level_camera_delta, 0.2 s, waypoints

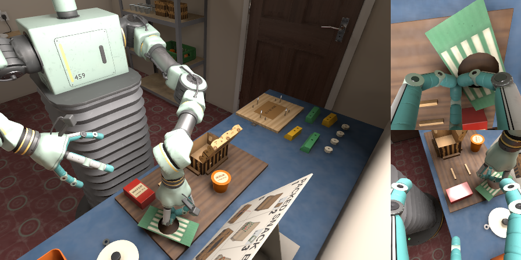R -276 456 460, 63 71 32, 7 35 -93, 142, tips 0 -82 147, 71 41 147, -71 41 147. L -67 627 411, -4 100 -2, -34 -3 -94, 2, tips 0 11 132, 6 -4 133, -7 -4 133. Base. Camera 657, -1 60 80, 100 1 0

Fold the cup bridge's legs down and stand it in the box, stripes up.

R501501500 L492471513499457514498t500497498i495503496m504502497 B500500500
